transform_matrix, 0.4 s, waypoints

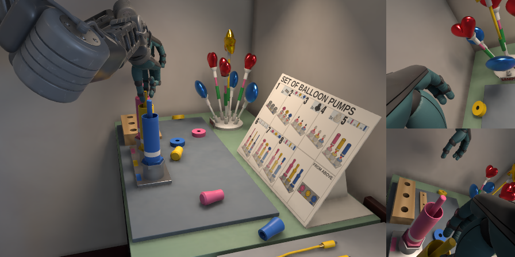R 399 27 1001, 1 6 -100, 52 85 5, 26, tips 15 26 125, 24 67 126, 6 68 125, -10 40 65. L 477 350 1014, 0 -1 -100, -82 -58 1, 68, tips 15 -5 125, 24 -88 126, 6 -88 126, -10 -40 66. Base. Camera 280 -912 1285, 25 89 -38, 96 -27 -1
right matrix: -0.855 0.519 0.006 0.399 0.519 0.853 0.055 0.027 0.024 0.050 -0.998 1.001; gripper: 0.026; thumb: 0.015 0.026 0.125; index: 0.024 0.067 0.126; middle: 0.006 0.068 0.125; ring: -0.010 0.040 0.065
left matrix: 0.579 -0.815 -0.002 0.477 -0.815 -0.579 -0.007 0.350 0.004 0.005 -1.000 1.014; gripper: 0.068; thumb: 0.015 -0.005 0.125; index: 0.024 -0.088 0.126; middle: 0.006 -0.088 0.126; ring: -0.010 -0.040 0.066
base: 0.000 0.000 0.000

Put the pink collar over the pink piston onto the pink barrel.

right matrix: -0.832 0.554 0.010 0.407 0.554 0.831 0.050 -0.004 0.019 0.047 -0.999 1.055; index: 0.024 0.068 0.126; ring: -0.010 0.040 0.066
left matrix: 0.406 -0.914 -0.005 0.500 -0.914 -0.406 -0.004 0.289 0.002 0.006 -1.000 0.985; index: 0.023 -0.088 0.125; middle: 0.006 -0.089 0.126; ring: -0.010 -0.040 0.065
